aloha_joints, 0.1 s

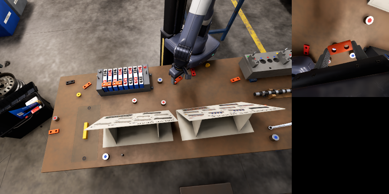R joints 62 22 114 1 45 -65, 211 -283 998, 1 1 -100, 4 -100 -1, 60. Torso joints 578. Base. Camera 526 -678 1756, -39 21 -90, 58 81 -7
[1.087, 0.380, 1.984, 0.013, 0.780, -1.131, 0.55, 0.578, 0.000, 0.000, 0.000]

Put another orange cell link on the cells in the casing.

[1.227, 0.423, 1.911, -0.001, 0.802, -1.140, 0.46, 0.578, 0.000, 0.000, 0.000]
